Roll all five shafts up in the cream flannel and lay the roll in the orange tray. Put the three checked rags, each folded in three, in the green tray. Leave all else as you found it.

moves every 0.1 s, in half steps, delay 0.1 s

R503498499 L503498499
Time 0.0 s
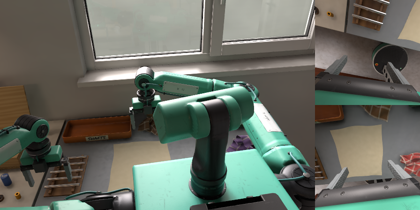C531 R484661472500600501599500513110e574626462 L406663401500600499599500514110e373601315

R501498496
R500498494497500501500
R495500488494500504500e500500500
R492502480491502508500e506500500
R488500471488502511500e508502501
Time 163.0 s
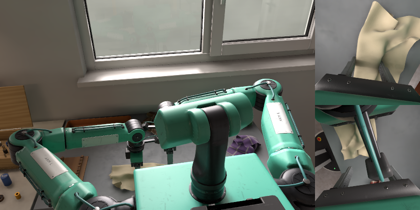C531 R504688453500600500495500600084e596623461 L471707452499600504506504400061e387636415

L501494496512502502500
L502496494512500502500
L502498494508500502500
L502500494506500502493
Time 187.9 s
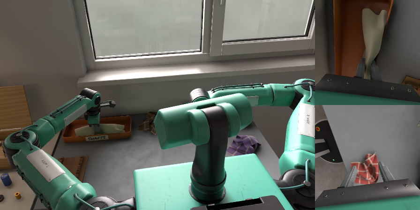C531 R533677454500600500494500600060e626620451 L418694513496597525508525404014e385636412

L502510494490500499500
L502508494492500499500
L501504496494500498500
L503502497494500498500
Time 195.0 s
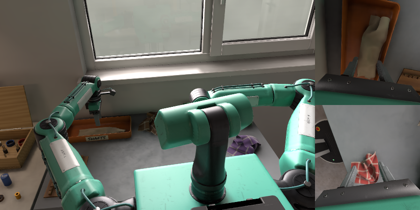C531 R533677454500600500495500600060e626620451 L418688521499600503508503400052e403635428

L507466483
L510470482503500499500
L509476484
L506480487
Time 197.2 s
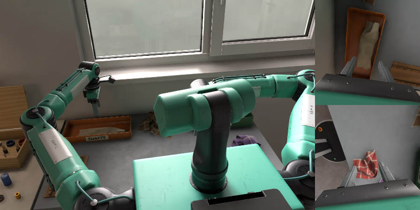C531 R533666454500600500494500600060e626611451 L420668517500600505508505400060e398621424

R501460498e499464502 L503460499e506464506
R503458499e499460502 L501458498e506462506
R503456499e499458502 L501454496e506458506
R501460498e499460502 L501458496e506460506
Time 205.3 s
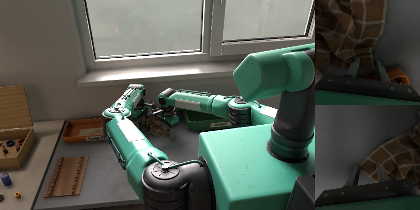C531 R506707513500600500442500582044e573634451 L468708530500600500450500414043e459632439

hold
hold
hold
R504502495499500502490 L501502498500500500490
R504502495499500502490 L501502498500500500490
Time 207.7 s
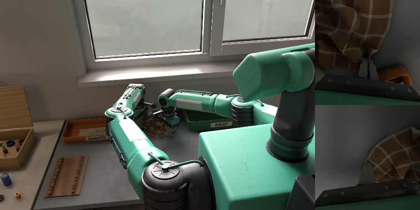C531 R506707513500600500443500582000e576634452 L468707531500600500449500414003e461633440

L501498496
hold
R503496497499500502510
R503492497499500502507
R505488497500500500500
R505484497500500500507
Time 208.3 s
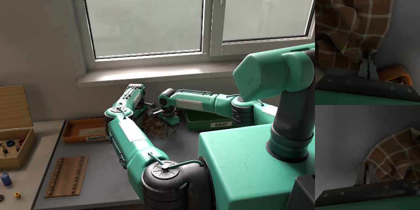C531 R506706513500600500443500582004e577634453 L467707531500600500449500414003e461633440

R503484497500502500513
R503488497500504500500
R505490497500506500507
R506490500500512500500
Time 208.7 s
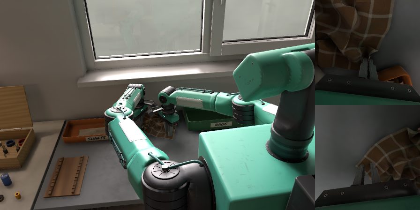C531 R506704513500600500444500583017e577632453 L467707531500600500450500414003e461632440

R506490500500516500506
R504490499500520500500
R504492501500524500506
R503492503500528500500
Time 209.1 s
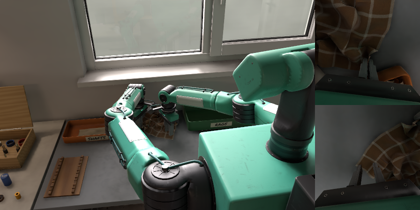C531 R507702513500600500454500589030e577632453 L467707531500600500450500414003e461632440

R503494503500530500505
R505494504500534500500
R506496502500534500503
R506498502500528500500
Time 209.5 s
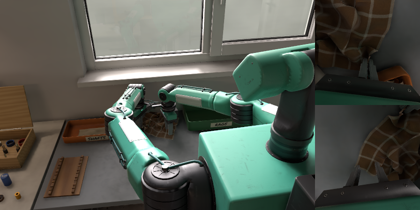C531 R507701515500600500476500597041e574632452 L467707531500600500450500414003e461632440

R504498499500516500500
R504496495500506500500
hold
hold
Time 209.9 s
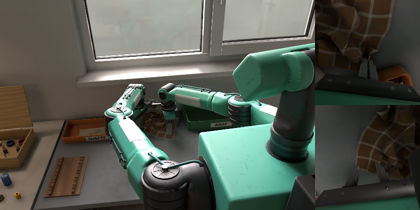C531 R507701516500600500489500599044e573632451 L467707531500600500449500414003e461632440

R506498495
R506498494502504501500e501496503
R510500488500514500500e512494508
R515502486500524500500
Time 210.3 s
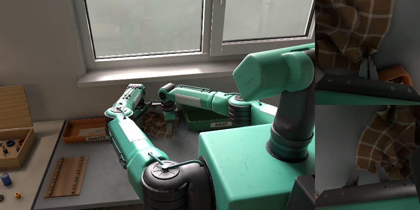C531 R507702516500600500491500600044e574631451 L467707531500600500450500414003e461632440

R516504482498532499500
R514506481498532499500
R512506483500528500500
R511508487500520500500
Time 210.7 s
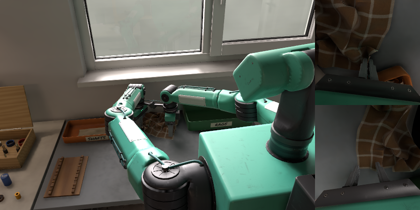C531 R509703513500600499512501599044e581631455 L467707531500600500449500414003e461632440

R507506492
R503508497
R503508499
R503506497
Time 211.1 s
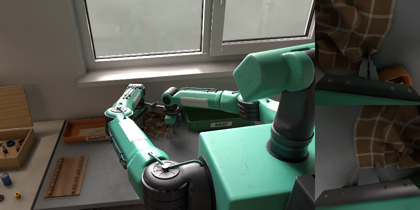C531 R510705512500600499521501598044e583632456 L467707531500600500449500414003e461632440

R503506497
R503506497
R503504497
R503504497
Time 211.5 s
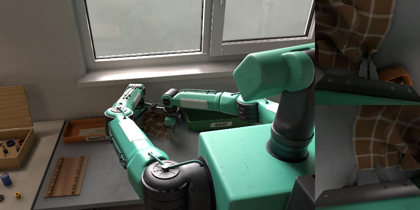C531 R510707512500600499521500598044e582633456 L467707531500600500450500414003e461632440

hold
hold
R503504497497500501490
R504504495
hold
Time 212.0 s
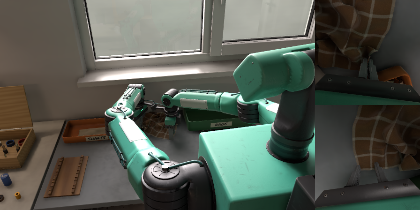C531 R510707512500600499521501598034e582633456 L467707531500600500450500414003e461633440

R504504495500500500500
hold
R504504495498500499490
R502504492498500499490
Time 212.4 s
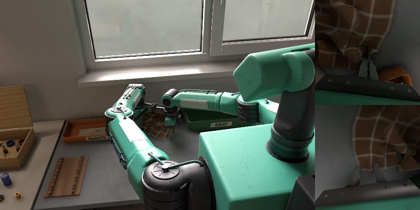C531 R510707512500600500521500598025e583633456 L467707531500600500450500414003e461633440

hold
hold
R504504495499500502491
hold
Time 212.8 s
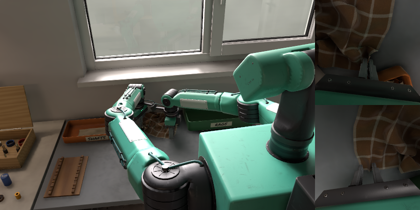C531 R510707511500600500521500598016e582633456 L467707531500600500449500414003e461633440

R504504495
R504504495498500499500
R504504495498500499492
R502502494498500499492
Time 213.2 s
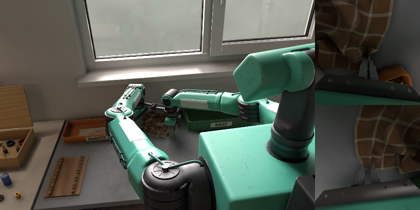C531 R510707511500600500521500598007e583633456 L467707531500600500450500414003e461633440

R502502494500500500503
hold
hold
hold
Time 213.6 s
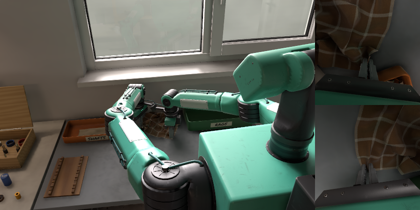C531 R510707511500600500521500598008e583633456 L467707531500600500449500414003e461633440

R504502495498500499495
hold
R504502495
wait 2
R503500497499500502490
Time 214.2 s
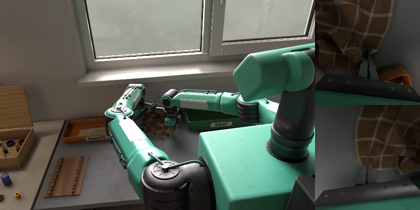C531 R510707511501600499521501598003e583633456 L467707531500600500450500414003e461633440

hold
R503498497500500500500
hold
hold
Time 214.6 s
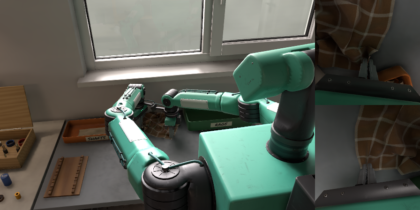C531 R510707511500600499521501598002e583633456 L467707531500600500450500414003e461633440

hold
R504494495 L504490493
R505488491 L506482489
R506478487 L507474483502498501500
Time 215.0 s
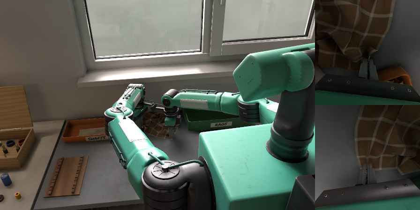C531 R510707510500600499521501598002e584633456 L468707531500600500449500414003e460632439

R507472485502498501500 L507470477502496501500e471478487
R509472486506494502500 L506470466506488502500
R513474485512492502500 L508472456510480501500
R516474484514488502500e541470517 L508472450513472500500
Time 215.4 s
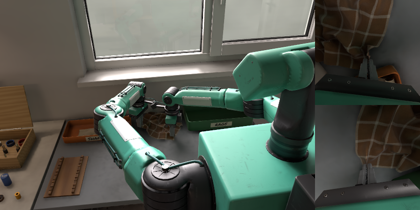C531 R511702508500600501519499598002e589629459 L469702526499600502453502411003e450627435

R516472484514486502500e539470515 L509472444515468499500
R516472484513486500500 L511470447513470498500
R516470484511488499500 L510470449509474499500
R514464483506490500500 L508466454505478497500
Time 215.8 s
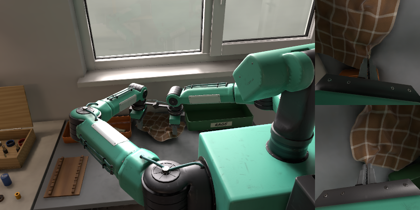C531 R513696505498599512510488599002e599622463 L470696515498599513474512404003e435623424

R513462479503492499500 L508462456503480497500e472476474
R513458479503492499500 L508458456501482496500
R511456478503490499500 L508456456501484498500
R511452478502492501500e516472503 L507452458503484499500
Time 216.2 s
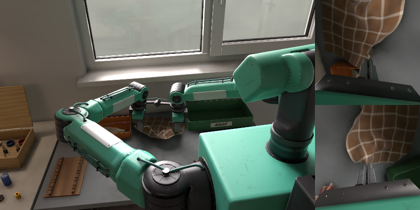C531 R516689501498599516503484599002e604617464 L472688505498599515489515402003e427617417

R511452478500492500500e512470502 L504450459503484499500
R511450478501492498500e513472500 L504450461501486496500
R509450478503494499500e511472499 L506448462501488498500
R509448480503496499500 L505448466501492498500
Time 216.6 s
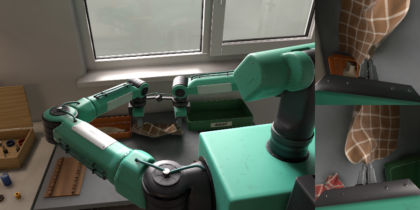C531 R518678497498599517496483599002e608610464 L472678496498598517501517401003e422613411

R509446480500496500500 L506446468501494498500
R509448480500496500500 L505448472
R510448482 L506446475500496500500
R507446483 L503446476
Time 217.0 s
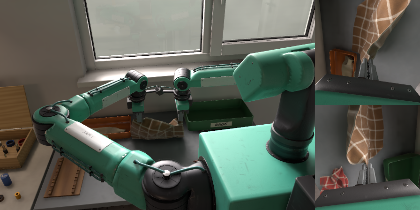C531 R519667492497598518493482598002e611603464 L473667490498598518506518402003e418609406

R508446482498498499500e504470495 L503444476
R507444483 L505444477498498499500
R507442483500498500500 L505444478
R507442483 L504442480e502472494
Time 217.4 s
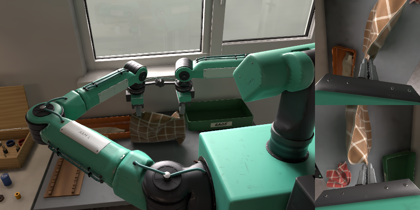C531 R520655489497599517492483598002e613596463 L473655485498598517508518402003e417605403

R507442485 L504440480
R507440485 L504440482
R507440485 L503438484
R506440487501498498500e497470491 L502438486500498500500
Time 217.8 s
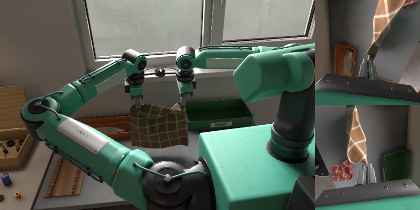C531 R521643486497598517492483598002e614591462 L474642481498598517509517402003e417599401

R506442487e497466489 L504438489
R504450489 L504450489
R502464492 L504464493
R503480497 L503482497
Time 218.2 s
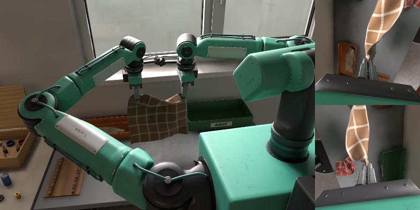C531 R522631484498598517491483598002e614584459 L474630479498598517509518402003e417595400

hold
hold
hold
R503498497
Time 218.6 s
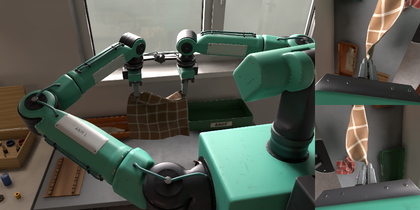C531 R522628483498599517491483598002e614583459 L474628479498598517509517402003e417594400

hold
L503496499
hold
hold
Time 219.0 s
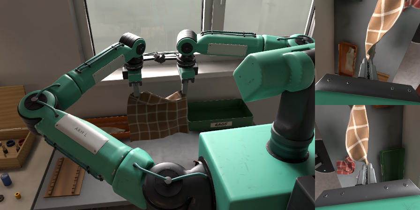C531 R522628483498598517491483598002e614583459 L474628479498598517509517402003e417594400

hold
hold
hold
hold
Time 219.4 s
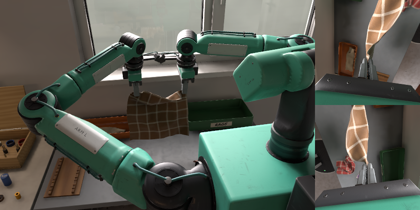C531 R522628483498598517491483598002e614583459 L474628479498598517509517402003e417594400

hold
hold
hold
hold
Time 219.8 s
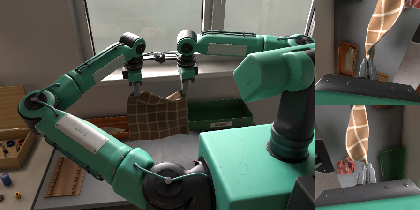C531 R522628483498598517491483598002e614583459 L474628479498598517509517402003e417594400

hold
hold
hold
hold
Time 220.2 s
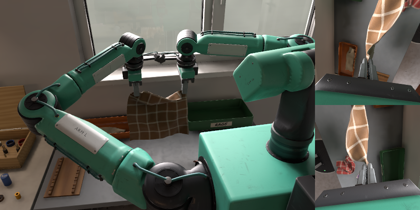C531 R522628483498598517491483598002e614583459 L474628479498598517509517402003e417594400

hold
hold
hold
hold
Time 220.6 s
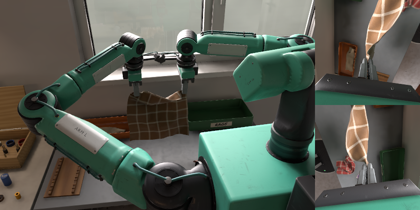C531 R522628483498598517491483598002e614583459 L474628479498598517509517402003e417594400

R504498499 L504498499
R514498509502500501500 L512498508
R527500519 L524500518502500501500
R542502532504500501500 L538500531504500501500
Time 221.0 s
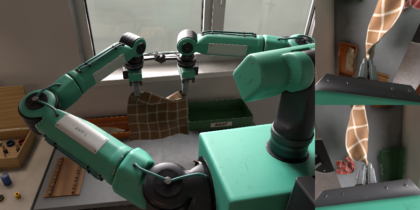C531 R523628484498598518491482598002e615583459 L474628479498598517509517402003e418594401

R552502542506500502500 L550502541506500502500
R555502545506500502500e545506504 L553502544508500502500e536490545
R557502545506500502500e546504502 L551502545506500500500e539490544
R556500543506500500500 L551500544506500500500
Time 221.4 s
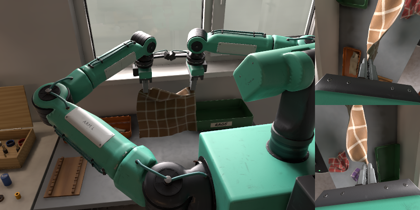C531 R533629493497598521491479597002e625584460 L484629488496598521509521403003e424592409

R555500545506500500500 L551502544506500502500
R557502545506500500500 L551502545508500502500
R557502545506500502500 L551502544508500501500
R557502545508500502500 L551500544506500500500
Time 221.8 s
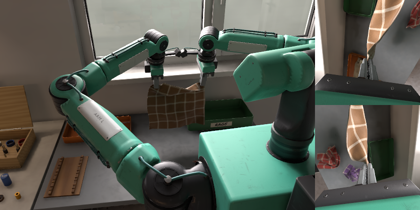C531 R545630503497597525491475596002e634586460 L494630498496597525509525404003e433591418

R557500545508500501500e539508496 L551500544506500500500
R555502545506500500500e535506496 L551502544506500500500e551496537
R553500544506500502500e535510496 L549502543506500502500
R555500545506500502500e532512498 L549500543508500502500
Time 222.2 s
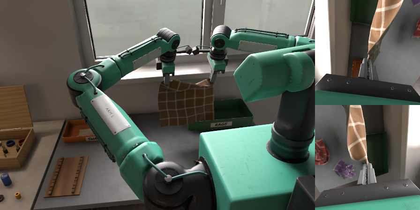C531 R557631513496596529491470595002e644588459 L505631508496596529509529405003e443591427

R555502545506500500500e528512496 L549502543508500501500
R555502545506500500500e528514496 L549502543506500500500
R553502544506500500500e527514496 L549502545506500500500
R553502544506500502500e524514497 L549500543506500502500
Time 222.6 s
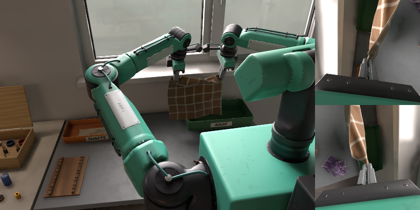C531 R569632523495594533492467594002e651590458 L516631518495594533509533406003e455590434

R553502544508500502500e524514497 L549502543506500502500
R553500544508500501500 L547502542508500501500
R553500544506500500500 L547502542508500501500
R553500544506500502500 L547500542506500500500
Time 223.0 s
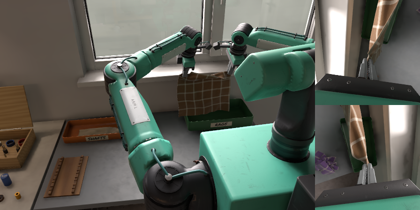C531 R581632533495593537492462592002e658592456 L527632528494593537509537408003e468591440

R553500544506500502500 L547500544506500500500
R555502545506500500500 L547502542508500501500
R549500543506500500500e506510500 L546502540
R540498534506500500500e504504499 L538500533506500502500
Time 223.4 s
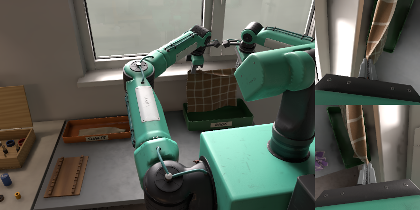C531 R593633543494591541492459591002e662595456 L538633538494591541509541409003e482593444

R528498524 L524498522
R513496511504502501500 L510498509
R502496501 L500498500503500499500
hold
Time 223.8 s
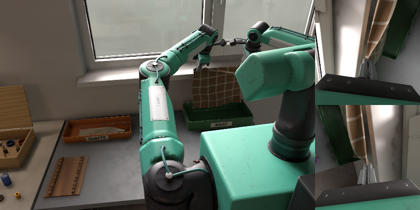C531 R600634549494590543492456590002e664596455 L544633544493590543508543410003e493594446

hold
hold
hold
R497498497
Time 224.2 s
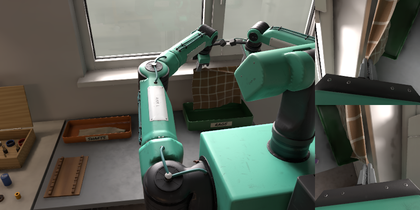C531 R600633549494590544493456589002e664596455 L544633544494590543508544410003e492594446

R493498496 L497498497
hold
hold
L497498497
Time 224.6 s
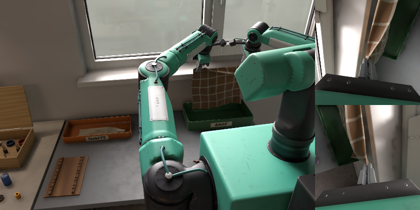C531 R600634549494590544493456589002e664596455 L544633544494590543508544410003e492594446

hold
hold
hold
hold
